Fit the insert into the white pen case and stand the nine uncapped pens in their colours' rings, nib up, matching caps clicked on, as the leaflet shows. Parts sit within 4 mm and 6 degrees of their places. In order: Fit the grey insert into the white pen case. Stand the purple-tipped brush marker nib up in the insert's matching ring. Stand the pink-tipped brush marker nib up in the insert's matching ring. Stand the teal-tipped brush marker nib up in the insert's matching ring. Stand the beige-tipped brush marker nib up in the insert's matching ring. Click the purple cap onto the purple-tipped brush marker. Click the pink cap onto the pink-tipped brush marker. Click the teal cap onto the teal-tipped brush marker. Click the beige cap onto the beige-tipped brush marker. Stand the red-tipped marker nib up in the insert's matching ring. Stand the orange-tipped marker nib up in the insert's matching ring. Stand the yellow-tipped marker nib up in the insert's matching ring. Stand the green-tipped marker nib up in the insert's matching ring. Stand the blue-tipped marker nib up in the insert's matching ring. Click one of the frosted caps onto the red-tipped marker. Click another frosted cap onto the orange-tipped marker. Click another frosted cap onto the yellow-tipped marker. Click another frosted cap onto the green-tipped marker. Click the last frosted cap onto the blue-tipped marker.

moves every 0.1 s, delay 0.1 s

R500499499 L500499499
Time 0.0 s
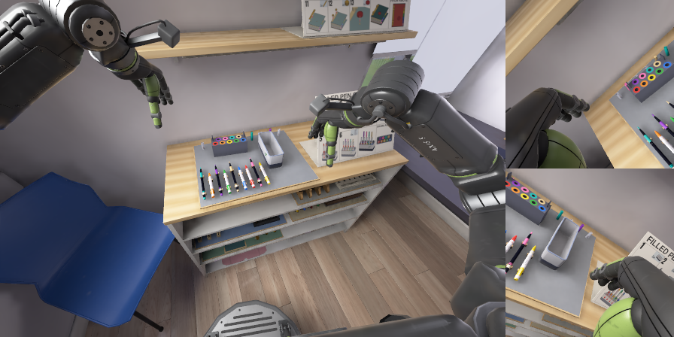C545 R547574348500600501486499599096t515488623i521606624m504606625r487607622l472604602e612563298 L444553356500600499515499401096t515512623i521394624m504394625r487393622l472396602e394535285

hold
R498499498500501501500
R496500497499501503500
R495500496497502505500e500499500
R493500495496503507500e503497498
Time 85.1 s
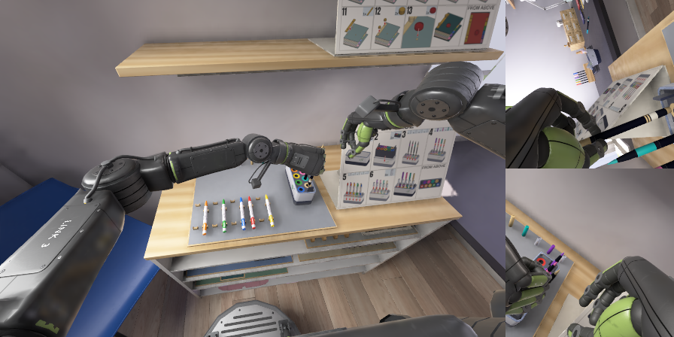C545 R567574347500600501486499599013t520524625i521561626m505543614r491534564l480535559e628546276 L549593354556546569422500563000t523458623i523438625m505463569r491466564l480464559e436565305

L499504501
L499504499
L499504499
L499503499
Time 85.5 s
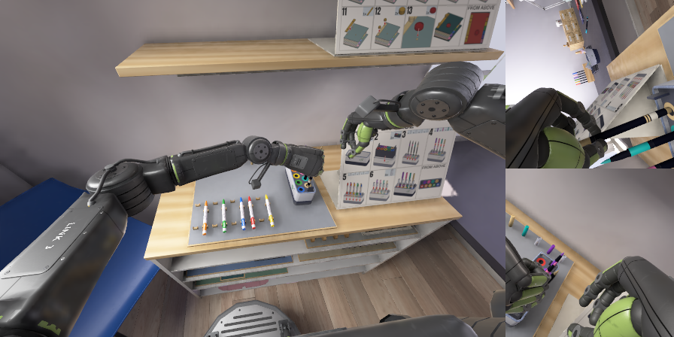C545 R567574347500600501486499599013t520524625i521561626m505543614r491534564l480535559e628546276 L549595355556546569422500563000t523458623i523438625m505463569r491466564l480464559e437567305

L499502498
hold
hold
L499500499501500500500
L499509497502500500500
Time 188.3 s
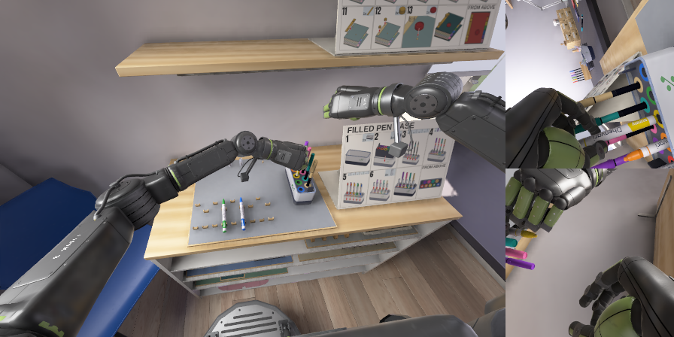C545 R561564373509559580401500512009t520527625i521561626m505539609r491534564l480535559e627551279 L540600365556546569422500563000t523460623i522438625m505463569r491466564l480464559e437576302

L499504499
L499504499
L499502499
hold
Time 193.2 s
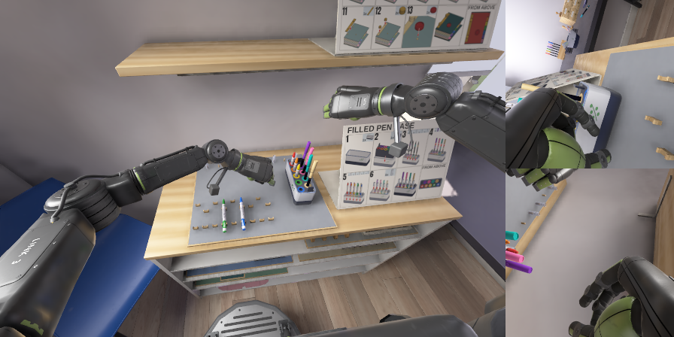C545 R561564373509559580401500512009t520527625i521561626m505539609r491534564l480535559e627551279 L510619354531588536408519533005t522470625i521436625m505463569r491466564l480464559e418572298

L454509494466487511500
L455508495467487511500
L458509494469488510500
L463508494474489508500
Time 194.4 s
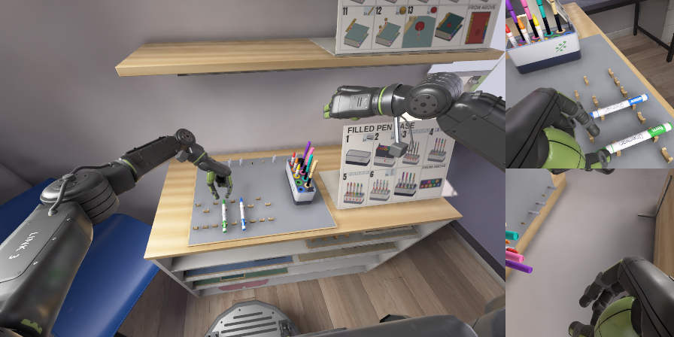C545 R561564373509559580401500512009t520527625i521561626m505539609r491534564l480535559e627551278 L473627346507588454401500486005t522470625i521436625m505463569r491466564l480464559e419569300

hold
hold
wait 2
L499500499
hold
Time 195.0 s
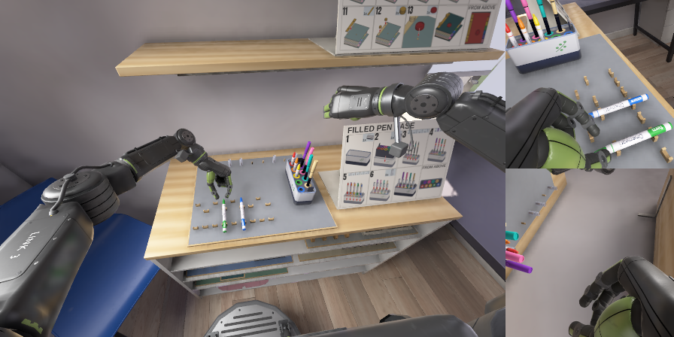C545 R561564373509559580401500512009t520527625i521561626m505539609r491534564l480535559e627551278 L473627346507588454401500486005t522470625i521436625m505463569r491466564l480464559e420569300

hold
hold
L501505491
L503512483e488504494
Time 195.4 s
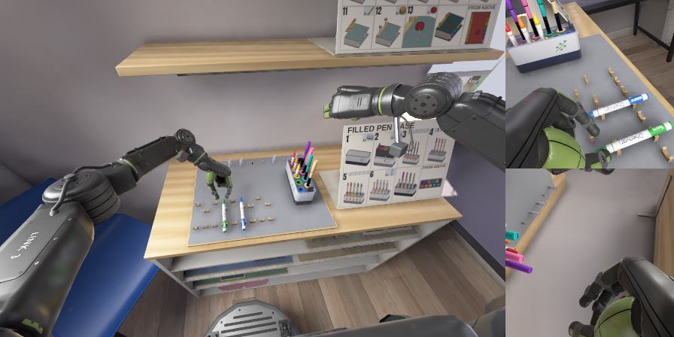C545 R561564373509559580401500512009t520527625i521561626m505539609r491534564l480535559e627551278 L473628346507588454401500486005t522470625i521436625m505463569r491466564l480464559e420569300

L502515480e486506492
L502514482500499500500e489506494
L501513487
L501510492
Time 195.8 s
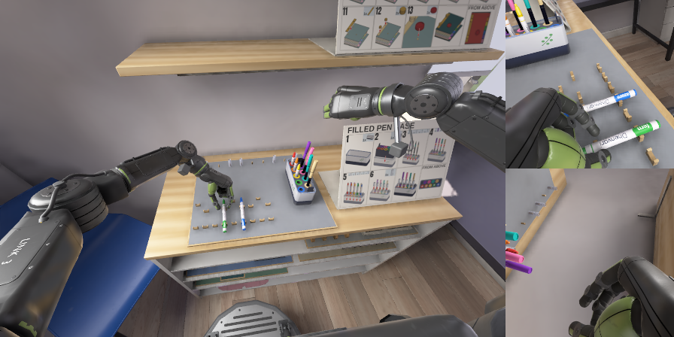C545 R561564373509559580401500512009t520527625i521561626m505539609r491534564l480535559e627551279 L474634338507588454401500485005t522470625i521436625m505463569r491466564l480464559e414571297

L500506496
hold
hold
hold
Lt500488497i500506498
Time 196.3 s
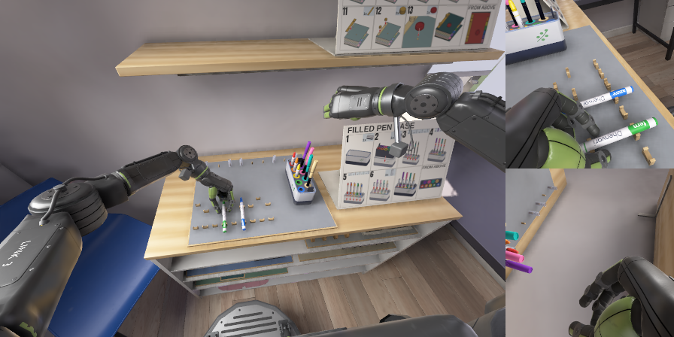C545 R561564373509559580401500512009t520527625i521561626m505539609r491534564l480535559e627551278 L475637337507588454401500485005t522470625i521436625m505463569r491466564l480464559e414573296

hold
Lt500489497i500506498
Lt500489497i500506498
hold
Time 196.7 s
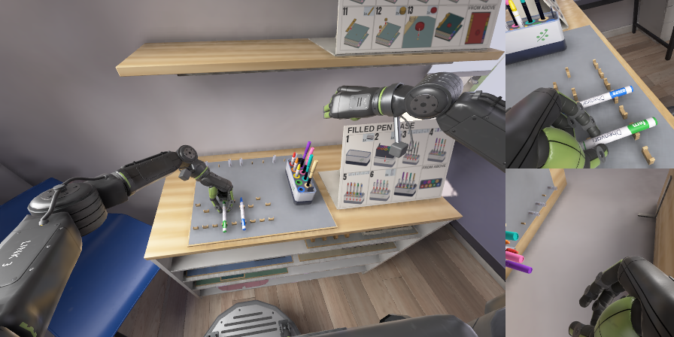C545 R561564373509559580401500512009t520527625i521561626m505539609r491534564l480535559e627551278 L474637337507588454401500485000t522462624i522440624m505463569r491466564l480464559e414573296

Lt502490497
hold
hold
hold
L499487499501500500500
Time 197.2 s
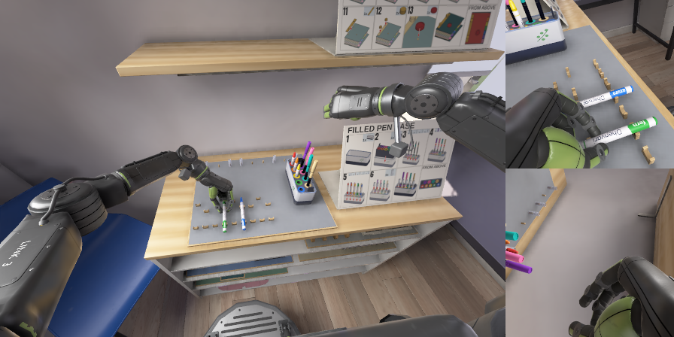C545 R561564373509559580401500512009t520527625i521561626m505539609r491534564l480535559e627551278 L474637337507588454401500485000t523462624i522440624m505463569r491466564l480464559e414573296

L500475499503501499500
L508473501508504497500
L518478502513506496500
L523482503516506496500
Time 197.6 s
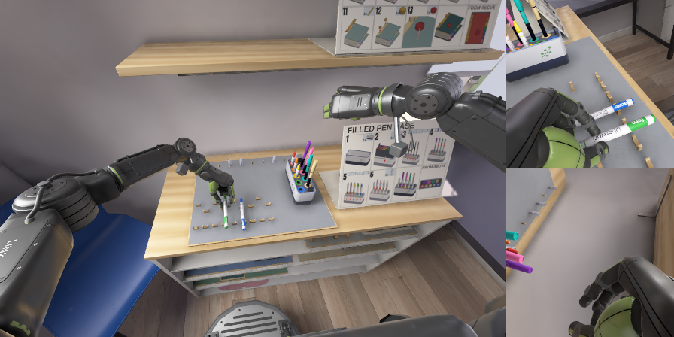C545 R561564373509559580401500512009t520527625i521561626m505539609r491534564l480535559e627551278 L477628338508592461401504489000t523461624i522439624m505463569r491466564l480464559e411569296

L524483504517507495500e500491502
L524484504517507495500
L524485503517507495500
L524485503517507495500
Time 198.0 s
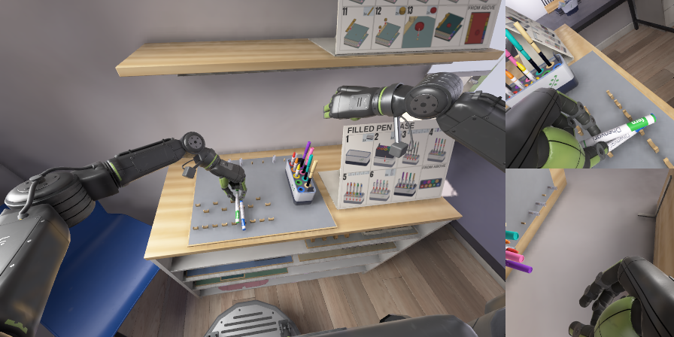C545 R561564373509559580401500512009t520527625i521561626m505539609r491534564l480535559e627551278 L488622341511598484401511501000t523461624i522439624m505463569r491466564l480464559e410566296

L524485503517507495500
L524485504516507494500
L524485504516507494500e507498504
L524485503517507495500e506495504
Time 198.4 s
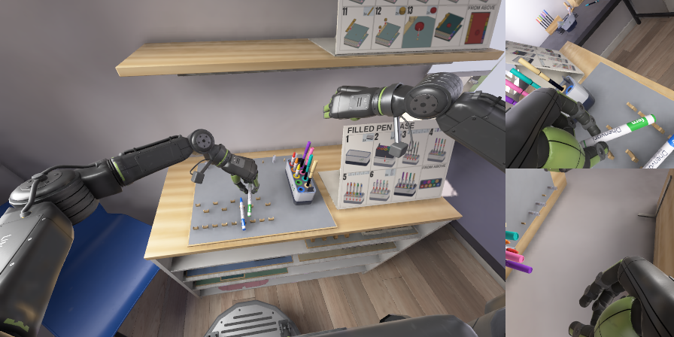C545 R561564373509559580401500512009t520527625i521561626m505539609r491534564l480535559e627551279 L499616344518598506402517515000t523461624i522439624m505463569r491466564l480464559e412565297

L524485503518507495500
L523486503517507495500
L523486504516507495500
L524486504517507495500
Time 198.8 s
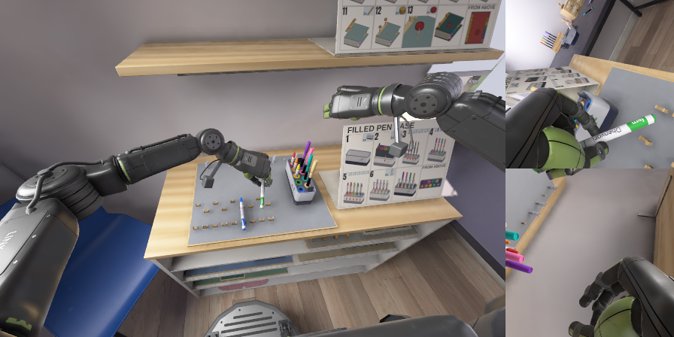C545 R561564373509559580401500512009t520527625i521561626m505539609r491534564l480535559e627551279 L509610347526592528406517529000t523461624i522439624m505463569r491466564l480464559e415564299

L523486504517507495500
L523486503517507495500
L523487503517507495500
L524487504517507494500e513503504
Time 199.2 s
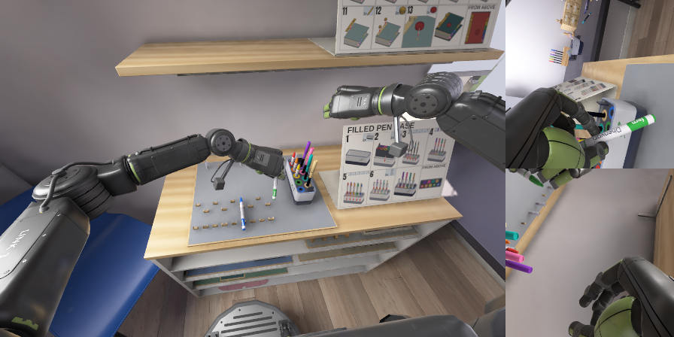C545 R561564373509559580401500512009t520527625i521561626m505539609r491534564l480535559e627551279 L520604350535581547411514543000t523461624i522439624m505463569r491466564l480464559e419565300

L523486505517507494500
L523486505517507495500
L523487504516506495500
L523487504516506495500
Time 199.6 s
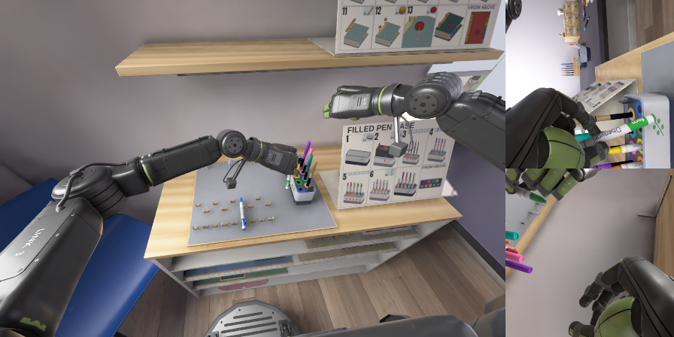C545 R561564373509559580401500512009t520527625i521561626m505539609r491534564l480535559e627551279 L531598354547564561417508555000t523461624i522439624m505463569r491466564l480464559e424567302

L522490505516507495500
L517501503513506496500
L511511502509503497500
L505510500
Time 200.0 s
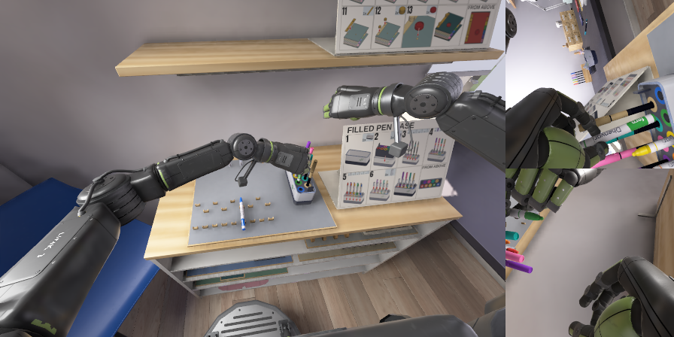C545 R561564373509559580401500512009t520527625i521561626m505539609r491534564l480535559e627551279 L540596356555548568422501563000t523461624i522439624m505463569r491466564l480464559e431573302

hold
hold
hold
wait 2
L498501501
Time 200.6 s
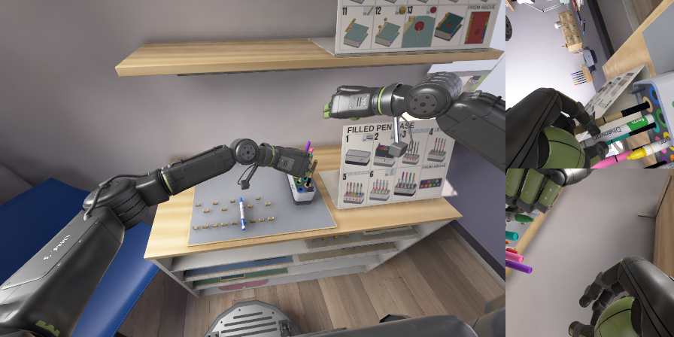C545 R561564373509559580401500512009t520527625i521561626m505539609r491534564l480535559e627551279 L541598356556546569422500563000t523461624i522439624m505463569r491466564l480464559e432576301

L497503502
L497503501
hold
hold
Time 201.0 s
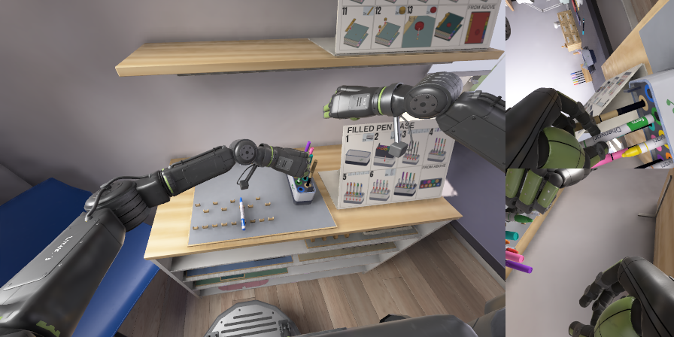C545 R561564373509559580401500512009t520527625i521561626m505539609r491534564l480535559e627551279 L540599357556546569422500563000t523461624i522439624m505463569r491466564l480464559e432577301

hold
L500500498
L500501498
L500503498
L499504498
L499504498
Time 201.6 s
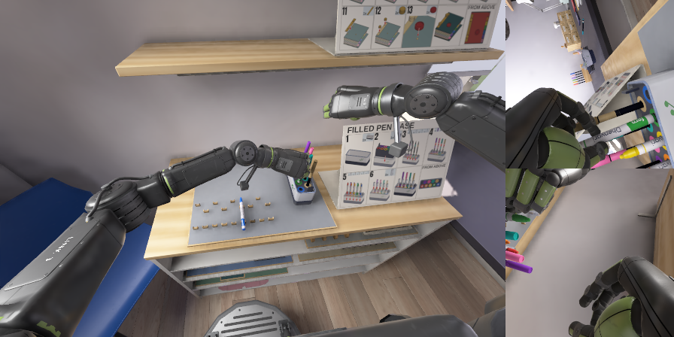C545 R561564373509559580401500512009t520527625i521561626m505539609r491534564l480535559e627551279 L540600357556546569422500563000t523461624i522439624m505463569r491466564l480464559e432577301

L499503499
L499502499
hold
hold
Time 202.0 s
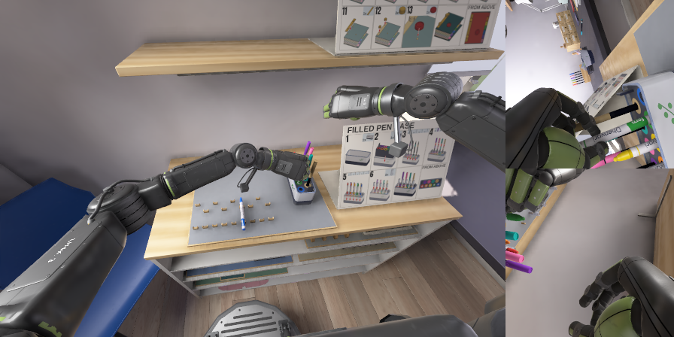C545 R561564373509559580401500512009t520527625i521561626m505539609r491534564l480535559e627551279 L540602357556546569422500563000t523461624i522439624m505463569r491466564l480464559e433579300

hold
L500508498501500501500e502500500
L501517498502500502500
L501523498502500502500
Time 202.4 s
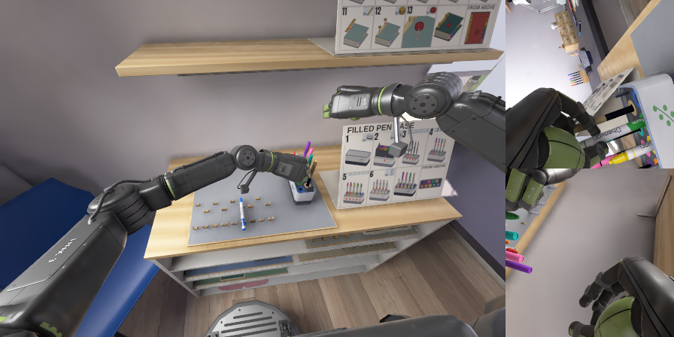C545 R561564373509559580401500512009t520527625i521561626m505539609r491534564l480535559e627551279 L541605357555546569422499563000t523461624i522439624m505463569r491466564l480464559e433579300

L500525498
L500522498
L499518499
L499510499
